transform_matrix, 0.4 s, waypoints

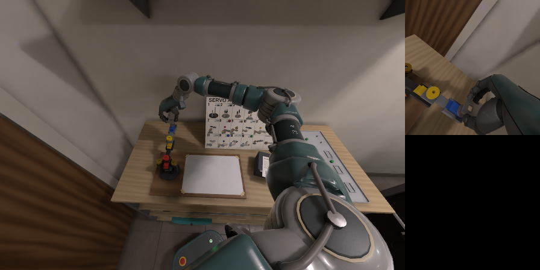R 623 -141 220, 4 -2 -100, 53 85 0, 26, tips 15 27 124, 23 68 125, 6 68 126, -10 42 56, -22 41 51. Base. Head -29 50. Camera 122 -42 685, 56 -31 -77, -49 -87 0
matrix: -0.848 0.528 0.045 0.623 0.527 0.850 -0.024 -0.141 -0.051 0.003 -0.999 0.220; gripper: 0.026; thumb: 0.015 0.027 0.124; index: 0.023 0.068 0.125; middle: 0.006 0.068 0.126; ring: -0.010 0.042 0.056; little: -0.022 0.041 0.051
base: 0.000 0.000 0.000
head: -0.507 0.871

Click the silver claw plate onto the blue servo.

matrix: -0.846 0.532 0.045 0.622 0.531 0.847 -0.024 -0.141 -0.051 0.003 -0.999 0.216; gripper: 0.012; thumb: 0.017 0.055 0.114; index: 0.022 0.054 0.121; middle: 0.005 0.053 0.120; ring: -0.011 0.042 0.056; little: -0.021 0.040 0.052
head: -0.506 0.872
